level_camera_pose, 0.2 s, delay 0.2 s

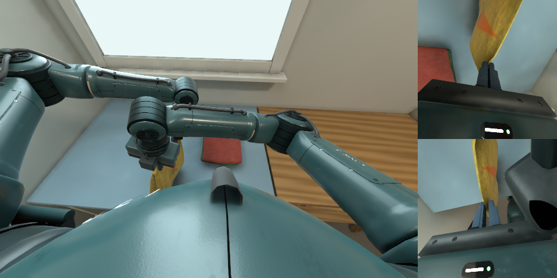R -152 374 193, -22 97 8, 96 23 -18, 8. L -127 409 323, -32 95 2, -93 -32 20, 2. Base. Head 5 52. Camera 616, 0 79 62, 100 0 0
R462593298478597508596523482008 L468602331468595502407468520002 B500500500 E500500

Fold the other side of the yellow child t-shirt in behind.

R464582300493600504599508487008 L468591332480598499403480517000
